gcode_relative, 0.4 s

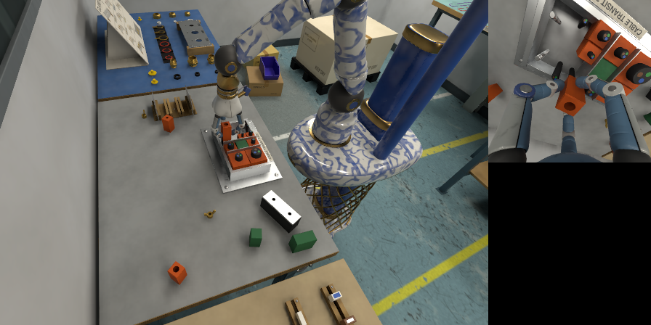R 459 -47 104, 1 -2 -100, 1 100 -2, 25, tips 0 -18 144, 19 8 145, -21 9 146. Base. Camera 653 561 705, -26 -59 -77, -94 33 7

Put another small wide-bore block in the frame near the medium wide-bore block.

G91 G1 X0.2 Y0.0 Z-2.1 A0.0 B0.0 C0.0 S9.7
M100 (index) 1.2 0.1 -0.1
M100 (middle) -1.9 -0.1 0.5
